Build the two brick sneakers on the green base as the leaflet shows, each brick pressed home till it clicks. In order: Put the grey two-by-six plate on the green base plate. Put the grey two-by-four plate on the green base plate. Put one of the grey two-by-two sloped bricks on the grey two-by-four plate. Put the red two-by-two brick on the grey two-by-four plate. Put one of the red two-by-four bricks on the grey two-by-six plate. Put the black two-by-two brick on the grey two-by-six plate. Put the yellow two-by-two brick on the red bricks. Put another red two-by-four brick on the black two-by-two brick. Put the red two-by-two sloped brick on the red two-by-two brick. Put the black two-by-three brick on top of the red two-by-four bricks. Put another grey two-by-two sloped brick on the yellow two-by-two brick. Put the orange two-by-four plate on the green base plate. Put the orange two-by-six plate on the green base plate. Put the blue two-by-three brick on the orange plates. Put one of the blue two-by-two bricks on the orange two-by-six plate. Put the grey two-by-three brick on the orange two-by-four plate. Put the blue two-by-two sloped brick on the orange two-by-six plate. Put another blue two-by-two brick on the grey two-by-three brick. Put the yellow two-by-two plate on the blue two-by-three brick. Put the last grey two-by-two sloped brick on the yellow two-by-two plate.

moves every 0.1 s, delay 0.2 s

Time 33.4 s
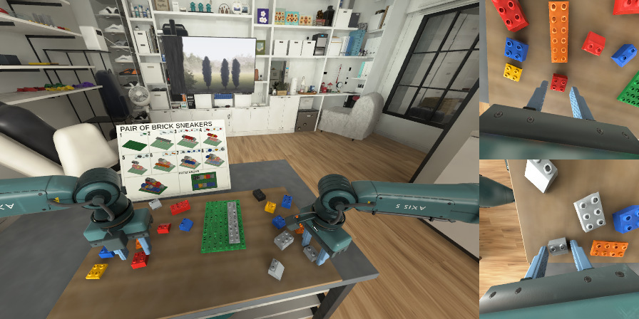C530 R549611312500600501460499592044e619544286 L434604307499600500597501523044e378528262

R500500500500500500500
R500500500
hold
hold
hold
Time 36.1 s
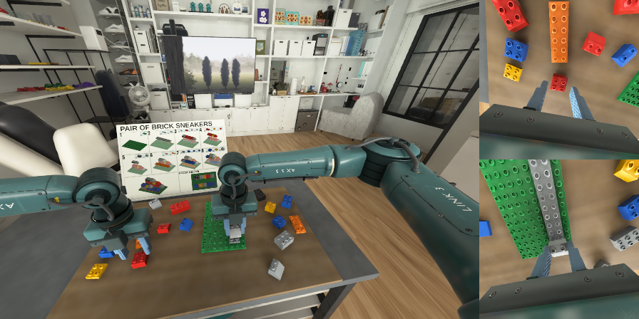C530 R496604322500600500599500513031e571540317 L434604307499600500597501523044e378528262

hold
hold
R501505501500499500500
R501509502
R500507499500499500500
R499502497
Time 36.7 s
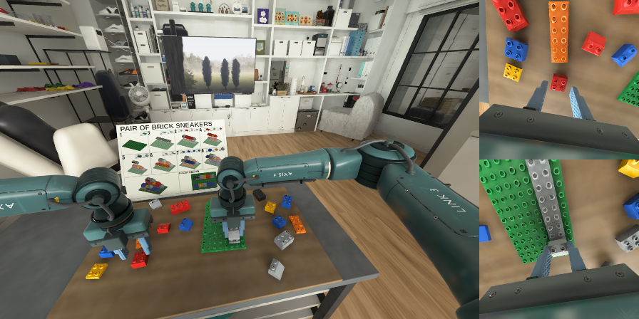C530 R495607322500600501599500511031e570541317 L434604307499600500597501523044e378528262

R501502498
R503502501
R502507501
R500511500
R500512500
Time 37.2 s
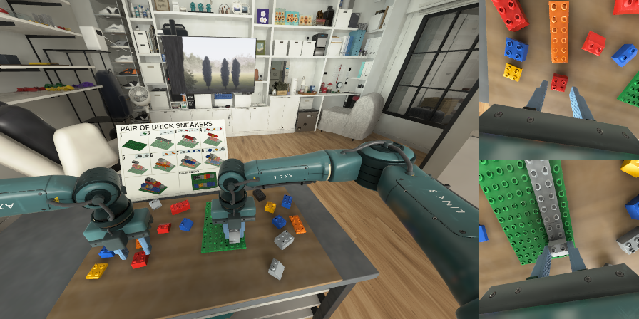C530 R495607322499600501599500512031e570542317 L434604307499600500597501523044e378528262

hold
hold
R500505500500500500513 L499511500
R500500500 L499521500
R499499500 L499520500
R499497500500500500500 L500511500500500500460
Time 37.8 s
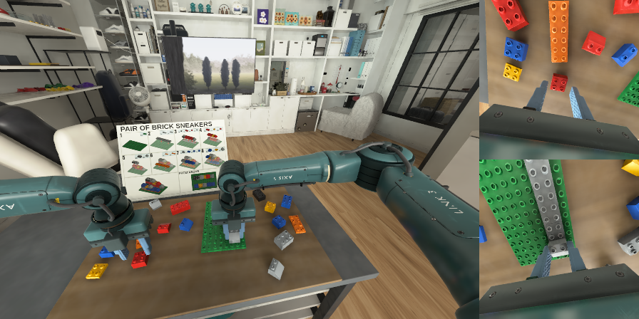C530 R495608322499600501599500512032e570542317 L433605307499600500597501523044e378528262

L500505500500500500460
L500502500500500500462
hold
R500499500
R500495500 L500501500
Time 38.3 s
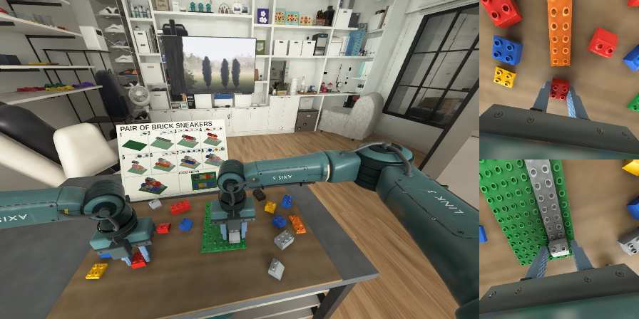C530 R495608322500600501599500512044e570542317 L433611307499600500597501523031e378531263

R500490500
R501485500
R503482501 L500500500
R507483504500502500500 L502493501
R512488507500504500500 L505485502
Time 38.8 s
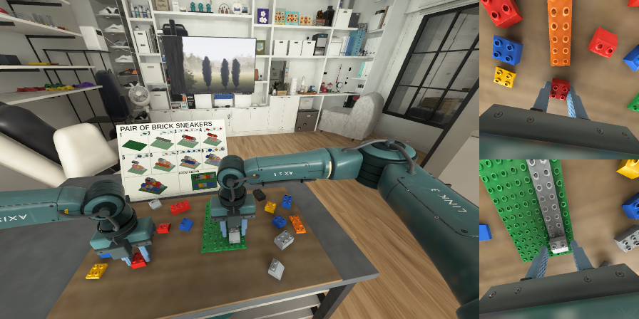C530 R495604322500600501599500512044e570540317 L433611307499600500597501523031e378531263

R520494511500507500500 L517475507500501500500
R527499515500509500500 L529470512500502500500e520481521
R534501520500511500500 L544473518499503500500
R539501522500513500500 L554480522500504500500
R542501524499514500500 L559490523500504500500
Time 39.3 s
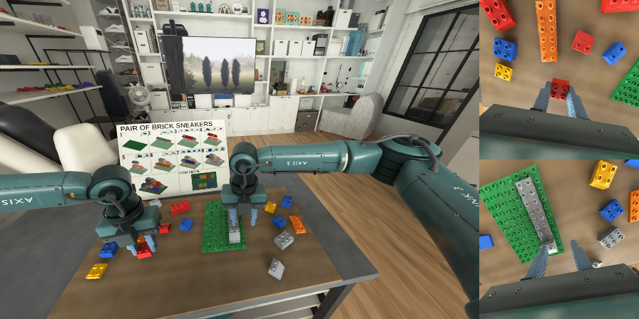C530 R504599327500600501600500502044e578538315 L440602310499600500598501522031e382526268

R543501524499514500500 L560497523500503499500
R542501524500513500500e525498487 L560500524500503499500
R542500524500513500500 L559500524500504499500
R540500522500513500500 L556500523501504500500
R536501520500512500500 L550502520501503500500
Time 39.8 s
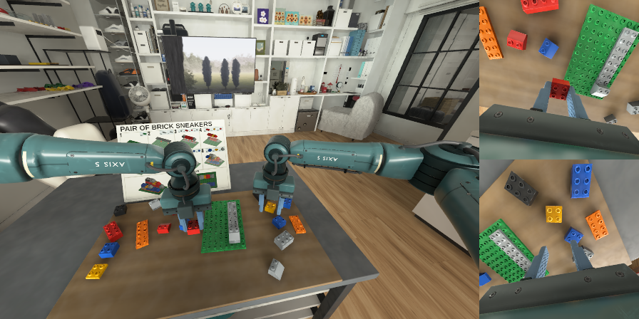C530 R525600340499600500597501478044e594539308 L471597322499600499599501516031e407523289

R529501516500510500500 L535509515501502499500
R523500513500508500500 L520518510
R515500509500505499500 L509522506
R509500506500503499500 L503521502500500500500
L499513500
